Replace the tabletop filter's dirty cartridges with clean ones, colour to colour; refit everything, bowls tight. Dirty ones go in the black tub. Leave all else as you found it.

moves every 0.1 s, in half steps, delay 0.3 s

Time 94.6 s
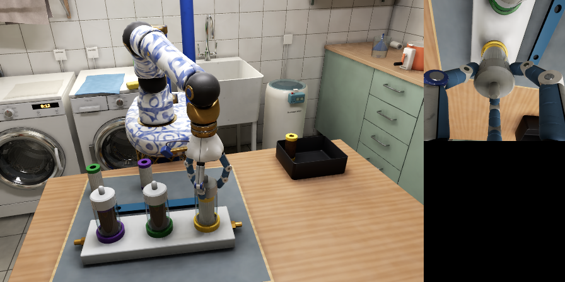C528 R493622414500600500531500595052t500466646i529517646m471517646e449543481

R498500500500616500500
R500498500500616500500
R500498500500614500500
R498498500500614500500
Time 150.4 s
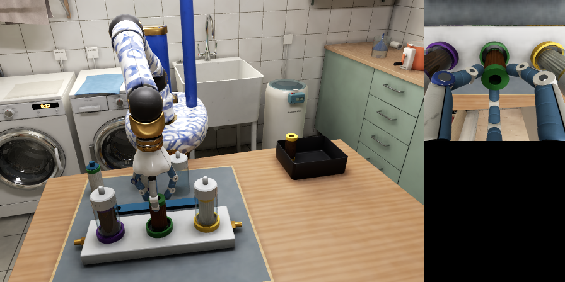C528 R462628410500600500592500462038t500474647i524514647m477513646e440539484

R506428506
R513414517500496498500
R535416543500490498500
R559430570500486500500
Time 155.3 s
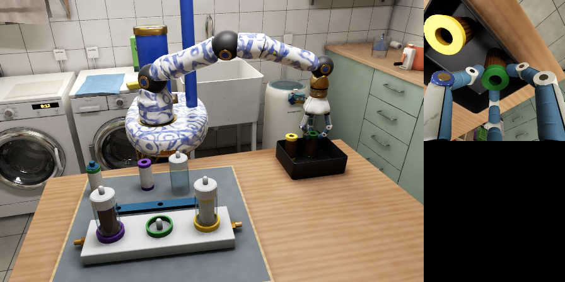C528 R590639515500600500587500549036t500475646i524514646m478512646e511556517

R500500500500492500500t500498500i501500500m499501500
R500496500500494500500t500498500i501501500m498501500
R498476500500496500500t500494500i504503500m494503500
R494454500t500492500i507504500m492504500
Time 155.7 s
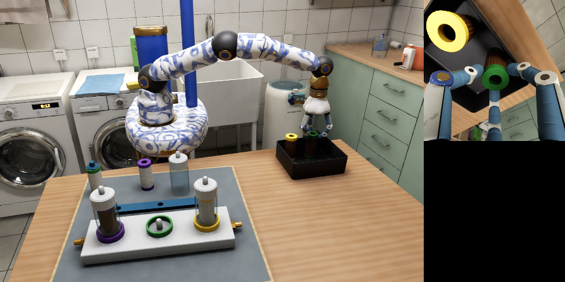C528 R590639515500600500584500554040t500473647i526515647m477514646e511556516

R473436492500504500500t500493500i505503500e471458490
R443434484500508500500m496502500e445434480
R408452473500514500500e420416474
R382476467500518502500e404412475
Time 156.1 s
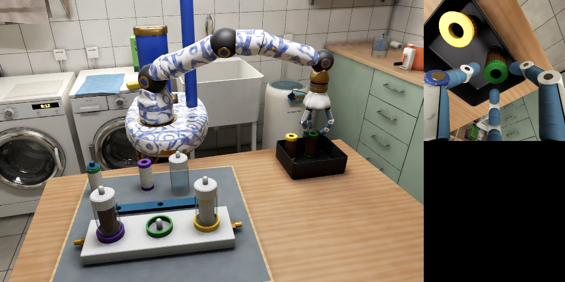C528 R589633515501600500583500556053t500466647i530518647m471517647e509554517

R370486464500520502500
R366488464502520502500
R366486462502520502500
R366486462502520502500
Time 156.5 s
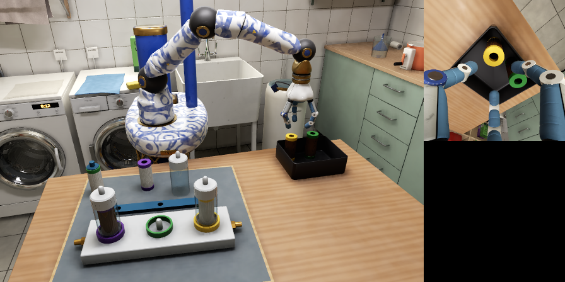C528 R569624509501600499589500547058t500463647i532519647m468518647e494537512

R368486462500520502500
R366486464500520502500
R366486464502520502500
R366486464502520502500
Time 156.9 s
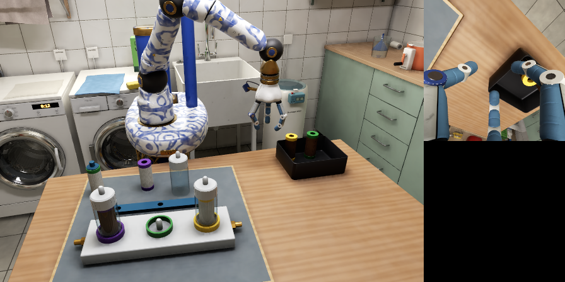C528 R541621501501600500594499533058t500463647i532519647m468518647e472522513

R368486462502520502500
R368486462502520504500
R366486462502520504500
R366486464500520502500
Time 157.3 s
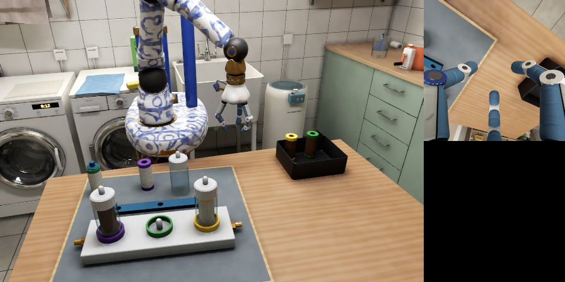C528 R514618493501600499598499519058t500463647i532519647m468518647e454512525

R366488464500520502500
R366490462500520502500
R367494460500520502500
R366498462500522502500
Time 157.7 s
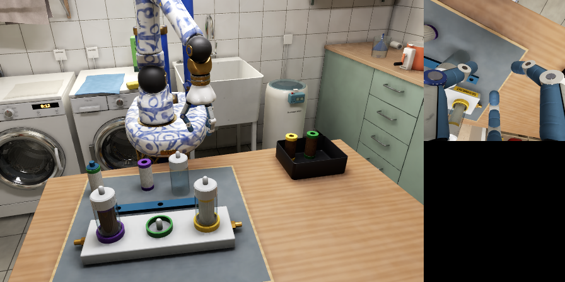C528 R486615485501600499600499504058t500463647i532519647m468518647e447508541

R366502462500522502500
R364504462500520502500
R365506460500520502500
R365508460500520502500
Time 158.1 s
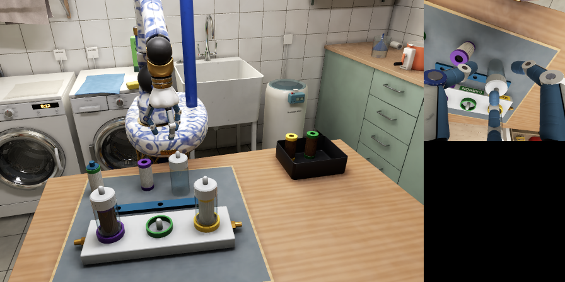C528 R458614478501600500599499489058t500463647i532519647m468518647e445508545

R364510462500520502500
R366510462500520502500
R374514465500520502500
R390522468500518504500
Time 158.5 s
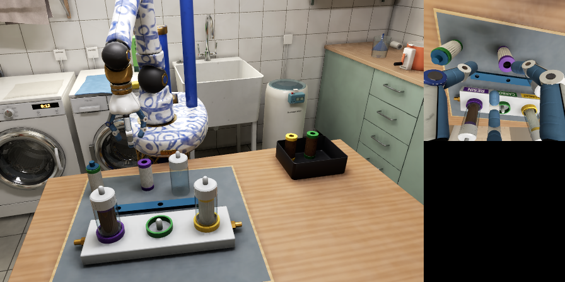C528 R431616469501600500597499475058t500463647i532519647m468518647e440508538

R427532481
R467538490498504502500
R488526497
hold
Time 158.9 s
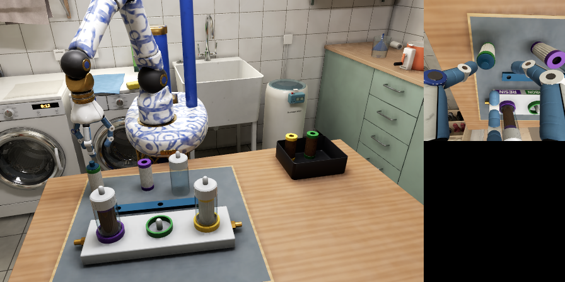C528 R407620463501600501593500463058t500463647i532519647m468518647e431511527

Re494500504
hold
hold
R500500498
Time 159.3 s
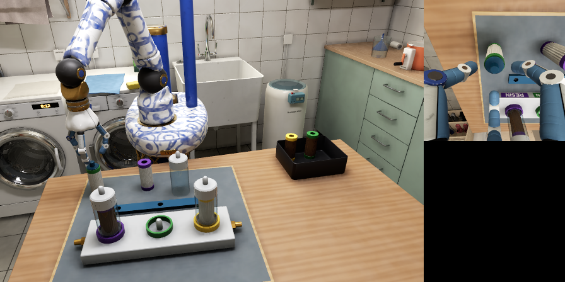C528 R404624462500600500593499462058t500463647i532519647m468518647e428513523

hold
R500500500
R500508500
R500522500
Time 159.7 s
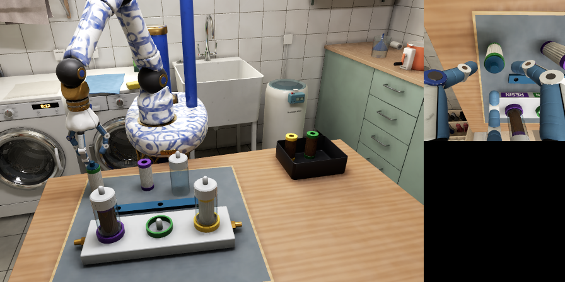C528 R404624462500600500593500462058t500463647i532519647m468518647e428513524

R500538500
R500548502500502500500
R500548502
R500540500
